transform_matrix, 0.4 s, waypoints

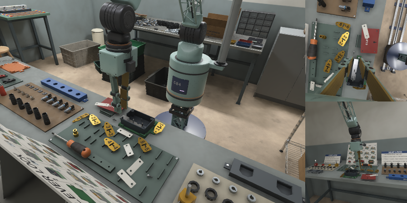R 759 -6 932, 2 -1 -100, -100 -2 -2, 29. Base. Camera 1242 420 1386, -72 -41 -56, -52 85 5
matrix: 0.018 -1.000 0.021 0.759 -1.000 -0.018 -0.006 -0.006 0.006 -0.021 -1.000 0.932; gripper: 0.029
base: 0.000 0.000 0.000

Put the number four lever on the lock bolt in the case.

matrix: 0.458 -0.889 0.014 0.775 -0.889 -0.459 -0.009 0.000 0.014 -0.008 -1.000 0.949; gripper: 0.080
base: 0.000 0.001 0.000
